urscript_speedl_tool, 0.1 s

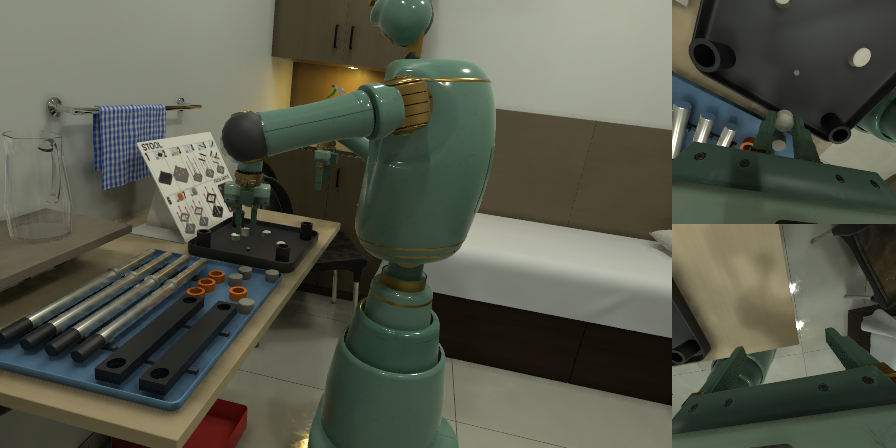R -12 332 1549, 0 100 0, 19 0 98, 110. L -192 378 1096, 0 100 -1, 99 0 11, 23. Base. Camera 1231, 3 29 96, 99 -11 0

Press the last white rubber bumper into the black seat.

speedl(in_tool([0.000, 0.000, 0.000, 0.00, 0.00, 0.00]), a=5) # right
rq_move(0) # right
speedl(in_tool([0.128, 0.013, 0.071, -0.01, -0.03, 0.10]), a=5) # left
rq_move(255) # left
set_base([0.000, 0.000, 0.00])
